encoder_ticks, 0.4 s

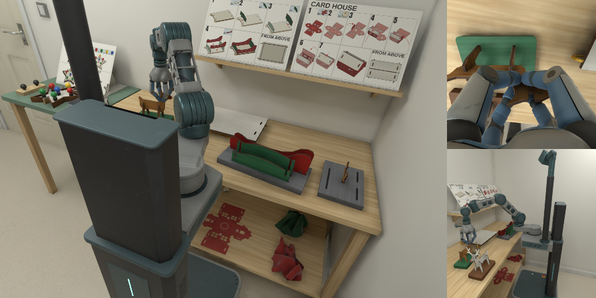R joints -15 -31 38 75 -1 66 173, 545 382 943, 0 1 -100, -59 -80 -1, 9, tips 0 -13 156, 13 0 157, 0 15 156, -15 0 156. Torso joints 589. Base. Camera -475 -316 1487, 78 27 -57, 37 -93 6
1878,1696,2483,2902,2038,2803,4017,9,0,-13,156,13,0,157,0,15,156,-15,0,156,589,0,0,2048

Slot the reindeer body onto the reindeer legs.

1878,1696,2483,2903,2038,2802,4017,29,0,-25,157,26,0,157,0,27,157,-28,0,157,589,0,0,2048
